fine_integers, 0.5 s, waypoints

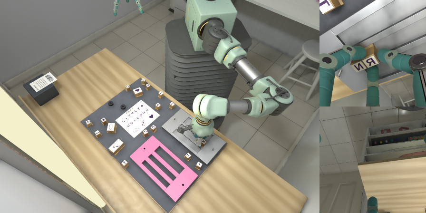R 423 -158 236, 0 0 -100, 0 100 0, 142, tips 0 -82 147, 71 41 147, -71 41 147. L 170 582 55, -4 1 -100, 63 -78 -3, 21, tips 0 16 145, 17 -10 147, -17 -9 147. Base. Camera 383 967 882, -6 -57 -82, -99 13 -1
42307,-15781,23570,2,-31394,14,14210,0,-8182,14668,7068,4080,14675,-7070,4079,14674,17000,58159,5476,-29379,-10428,516,2076,0,1609,14540,1742,-963,14712,-1675,-926,14696,0,0,0

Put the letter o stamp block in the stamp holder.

42307,-15778,23605,4,-31404,-2,14210,0,-8180,14669,7067,4080,14675,-7068,4078,14675,19876,54775,8934,-29425,-10288,510,2927,0,2157,14582,2042,-1163,14712,-1975,-1126,14696,-4,4,0
